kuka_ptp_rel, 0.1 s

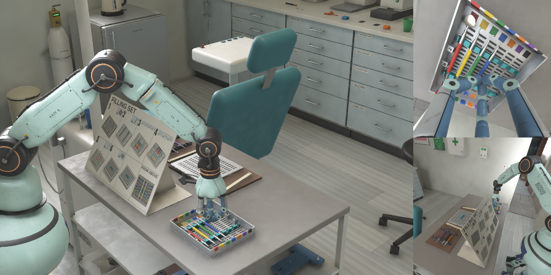R joints 41 42 89 5 45 -44, 416 -371 54, 0 -1 -100, 100 0 0, 1, tips 0 -9 145, 7 4 145, -7 4 145. Torso joints 305. Base. Camera -466 -1467 1015, 56 70 -44, 77 -63 -3

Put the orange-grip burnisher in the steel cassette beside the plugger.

PTP_REL {A1 -0.04, A2 0.03, A3 0.01, A4 0.00, A5 -0.05, A6 0.04}
GRIP(7.1)
